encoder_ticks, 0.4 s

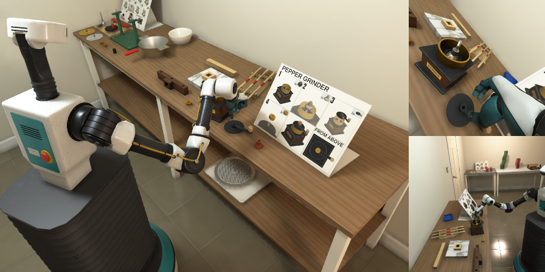R joints 37 36 100 34 -90 8, 570 -417 88, 0 0 -100, 100 -4 0, 33, tips 15 23 124, 24 71 125, 7 71 125, -10 40 66, -21 39 59. Torso joints 233. Base. Camera -466 -822 909, 67 37 -65, 43 -90 -7
2467,2457,3185,2434,1024,2133,33,15,23,124,24,71,125,7,71,125,-10,40,66,-21,39,59,233,0,0,2048

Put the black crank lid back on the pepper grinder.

2440,2450,3176,2424,1058,2128,33,15,23,124,24,71,125,7,72,125,-10,40,66,-21,39,58,233,0,0,2048
